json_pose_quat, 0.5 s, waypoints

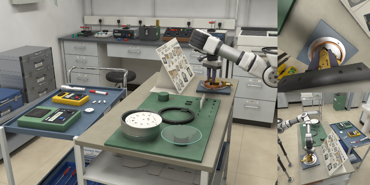R 559 -374 71, 0 1 -100, 80 -60 -1, 28. Base. Camera 341 1399 632, 34 -87 -35, -93 -36 -2
{"arm": {"position": [0.559, -0.374, 0.071], "rotation": [0.004, -0.894, -0.449, 0.001], "gripper": 0.028}, "base": [0.000, 0.000, 0.000]}

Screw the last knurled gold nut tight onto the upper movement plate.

{"arm": {"position": [0.560, -0.373, 0.070], "rotation": [0.004, -0.920, -0.393, 0.005], "gripper": 0.000}}
